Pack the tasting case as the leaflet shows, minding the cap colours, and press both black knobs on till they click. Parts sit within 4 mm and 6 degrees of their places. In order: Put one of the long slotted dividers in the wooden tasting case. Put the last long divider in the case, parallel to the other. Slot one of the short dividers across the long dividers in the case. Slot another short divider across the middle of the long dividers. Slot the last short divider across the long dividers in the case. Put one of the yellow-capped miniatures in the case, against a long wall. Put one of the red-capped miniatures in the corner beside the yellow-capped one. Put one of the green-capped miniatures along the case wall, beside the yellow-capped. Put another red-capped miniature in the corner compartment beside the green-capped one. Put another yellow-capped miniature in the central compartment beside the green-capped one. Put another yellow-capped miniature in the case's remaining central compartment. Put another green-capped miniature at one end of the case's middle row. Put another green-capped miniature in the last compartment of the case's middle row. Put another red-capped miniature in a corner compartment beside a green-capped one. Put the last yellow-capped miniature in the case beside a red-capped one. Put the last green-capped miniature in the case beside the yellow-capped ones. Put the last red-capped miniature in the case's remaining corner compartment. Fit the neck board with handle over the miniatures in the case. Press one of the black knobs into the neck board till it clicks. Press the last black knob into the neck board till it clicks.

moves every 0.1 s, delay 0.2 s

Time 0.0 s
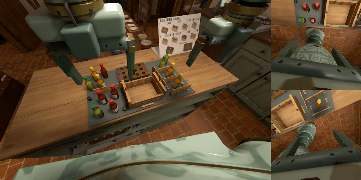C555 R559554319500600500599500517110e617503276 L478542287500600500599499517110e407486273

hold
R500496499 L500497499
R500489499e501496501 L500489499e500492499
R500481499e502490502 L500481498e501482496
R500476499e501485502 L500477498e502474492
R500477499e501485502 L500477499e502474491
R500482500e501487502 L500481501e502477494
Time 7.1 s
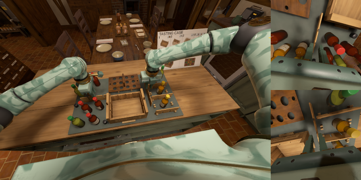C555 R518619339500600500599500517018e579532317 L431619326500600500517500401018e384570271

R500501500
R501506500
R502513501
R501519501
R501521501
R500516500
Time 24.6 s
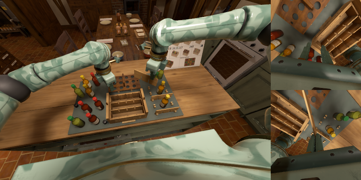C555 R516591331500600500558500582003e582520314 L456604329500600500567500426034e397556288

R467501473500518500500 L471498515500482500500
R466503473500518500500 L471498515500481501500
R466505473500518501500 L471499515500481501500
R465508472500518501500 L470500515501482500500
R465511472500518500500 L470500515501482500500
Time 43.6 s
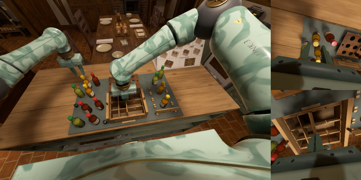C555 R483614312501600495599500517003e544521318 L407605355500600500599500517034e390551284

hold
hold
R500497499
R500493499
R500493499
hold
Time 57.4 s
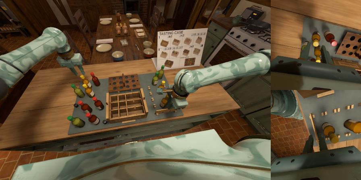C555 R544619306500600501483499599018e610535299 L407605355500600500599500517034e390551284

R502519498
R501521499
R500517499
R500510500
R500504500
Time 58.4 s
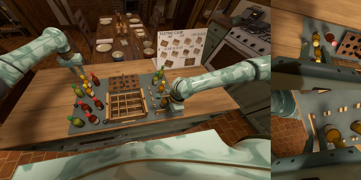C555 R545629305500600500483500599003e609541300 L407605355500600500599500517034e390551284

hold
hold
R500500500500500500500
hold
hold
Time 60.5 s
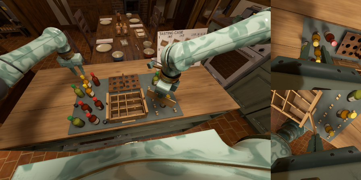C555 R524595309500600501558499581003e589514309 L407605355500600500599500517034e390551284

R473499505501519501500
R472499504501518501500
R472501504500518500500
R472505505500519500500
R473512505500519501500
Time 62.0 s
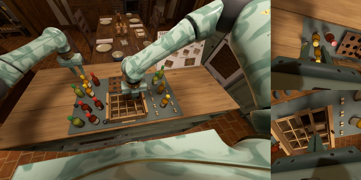C555 R494610314500600501599499517003e555517318 L407605355500600500599500517034e390551284

R501500500
R500501500
R500502500
R500502500
R500503500
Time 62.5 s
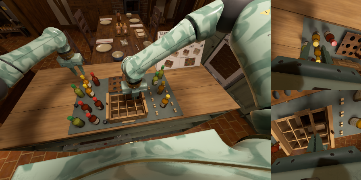C555 R495610315501600501599499517003e555517318 L407605355500600500599500517034e390551284

R500503500
R500503499
R500503499
hold
hold
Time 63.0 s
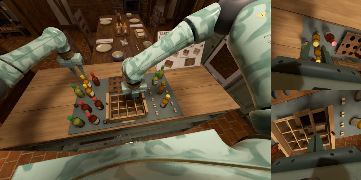C555 R495612315501600501599499517003e555519318 L407605355500600500599500517034e390551284

hold
hold
hold
R501500499
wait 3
R500504500 L500505499
R500510500 L500512500
R500519499 L500517500
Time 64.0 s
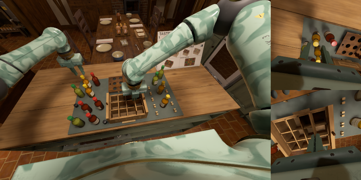C555 R495613315501600501599499517003e555519319 L406606355500600500599500517034e390551284

R500524499 L500518500
R500524499 L500515499
R500520500 L500508499500500500466
R501514499 L501503499
R500508499
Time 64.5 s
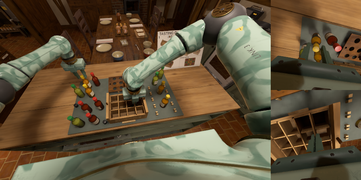C555 R495625314501600501599499517003e552527320 L406614355500600500599500517022e392555284

hold
R500502499 L500501500
hold
hold
hold
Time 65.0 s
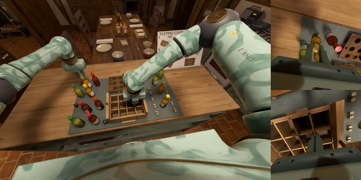C555 R495627315501600502599499517003e552529320 L406614355500600500599500517020e392555285

hold
R500500500500500500500
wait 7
R500500500500500500515 L500491500
L501479499
L505463498
R500498499 L510453495
R501490499499500500500 L518452491
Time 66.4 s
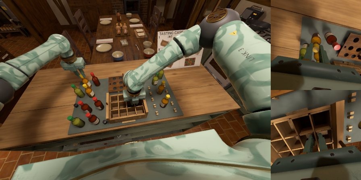C555 R495627314501600502599499517018e552529320 L408605354500600500599500517020e391551284

R502480500 L527456487
R506467507 L536467482
R512458515 L542479478
R520460526 L547489476
R526469534500500500516 L549496476
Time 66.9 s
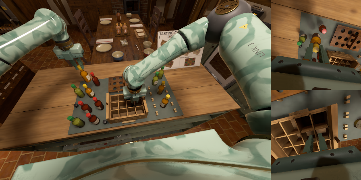C555 R497616317500600502599499517018e558520319 L421587348500600500599500517020e388541284

R529478540 L549499476
R531485543 L549499476500500499500
R532492544 L549499475
R533497544 L549499475
R533500544 L549500475500500500500
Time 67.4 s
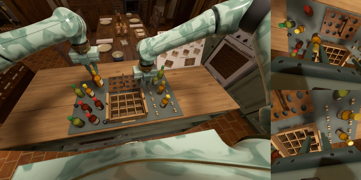C555 R511603336500600501599500517034e574517316 L446586335500600500599500517020e394537288

R533502544 L548504475e524500513
R531503542 L542510478
R527503537 L534515482
R519503527 L521517488
R511504516 L509514494
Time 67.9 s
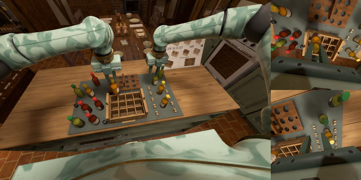C555 R530603361500600500599500517034e580524315 L472590322500600500599500517020e406538294

R504502507 L502507498
hold
R500499499501500500500
hold
hold
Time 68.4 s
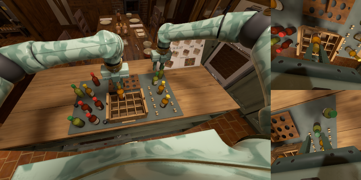C555 R533604366500600501599499517034e580526316 L474594321500600500599500517020e407540295

L500500499
L500502498499500500500
L500506498
L501509499
L501515499
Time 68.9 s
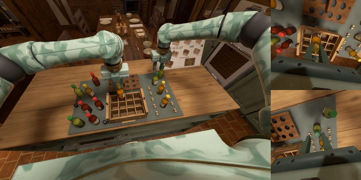C555 R533604365500600501599499517034e581526316 L474595321500600499599500517020e407541295

L500521499
L499525500
L500527499e501523497
L500522499
L500515499
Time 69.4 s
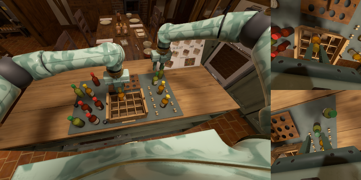C555 R533604365500600501599499517034e580526316 L474606321500600499599500517020e408550294

L500508499
L500502499
hold
hold
hold
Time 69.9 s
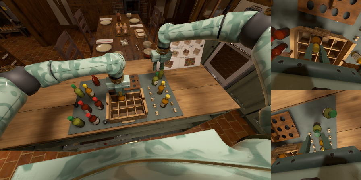C555 R533604365500600501599499517034e580526316 L474612321500600499599500517020e408553294

hold
hold
L500500500500500500514
hold
hold
hold
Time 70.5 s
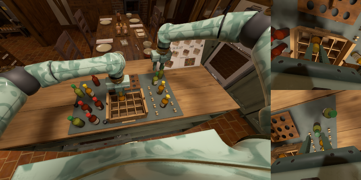C555 R533604366500600501599499517034e580526316 L474612321500600499599500517034e408553294

L500495499
L500486499
L496479499
L490477497
L478483494
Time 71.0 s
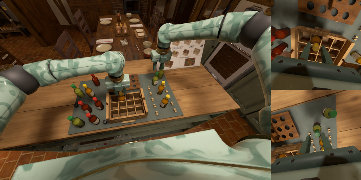C555 R533604365500600501599499517034e580526316 L474608321500600499599500517034e407550294

L463492491
L453498489500500500500e459502477
L450500488
L452502488
L457503489
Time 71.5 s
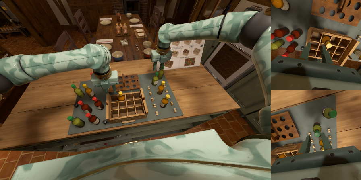C555 R533604365500600501599499517034e581526316 L457602317501600500599500517034e390547284

L466504491
L478504494500500500500
L488504497
hold
L499500500
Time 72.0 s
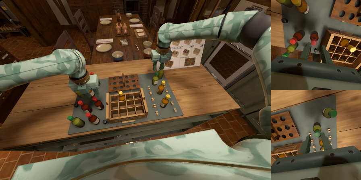C555 R533604365500600501599499517034e581526316 L439604312501600500599499517034e378548273

hold
hold
L500506499
L501512499
L501517499500500501500
L500519500
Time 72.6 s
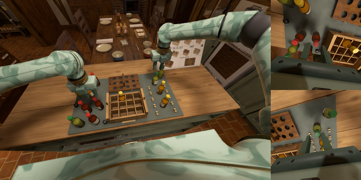C555 R533604365500600501599499517034e581526316 L439606312501600500599499517034e378549273

L500515499
L500508499
L500503499
hold
L500500500
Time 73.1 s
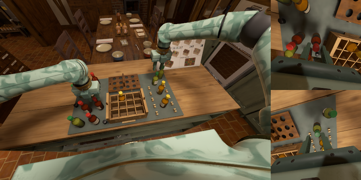C555 R533604365500600501599499517034e581526316 L439614312500600500599500517034e379553273

L500500500500500500466
hold
hold
hold
hold
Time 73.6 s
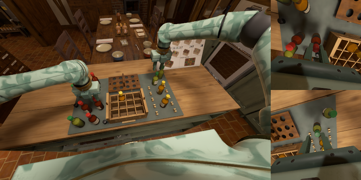C555 R533604365500600501599499517034e581526316 L439614312500600500599500517020e379553273

hold
L500491500
L501480500
L502466500
L503455500e498476503
L504450501
L508452502500500500500
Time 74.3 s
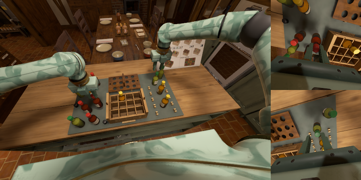C555 R533604365500600501599499517034e581526316 L439601312500600500599500517020e378545274

L514459504
L520469506
L531483509
L541494510
L540502510
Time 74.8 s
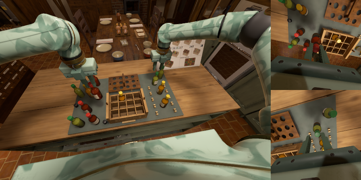C555 R533604365500600501599499517034e581526316 L449582315500600500599500517020e386532282

L533507508e526506518
L519518504501500499500e514517510
L507527501e505523504
L501526499
L500516499
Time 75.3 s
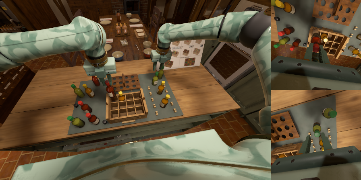C555 R533604365500600501599499517034e580526316 L463589319500600500599500517020e397537290

L500508499
L500502499
hold
hold
R502506499 L500500499
R504512498499500500500 L500502499
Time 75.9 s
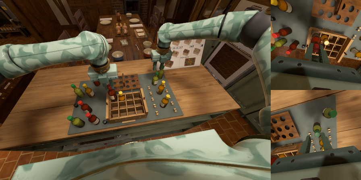C555 R533604365500600501599499517034e581526316 L463594319500600500599500517020e397540290

R504517498 L500506499500500501500
R502519499 L500509499
R501515499 L500515499
R500508500500501500466 L500521499
R500504500 L500525499
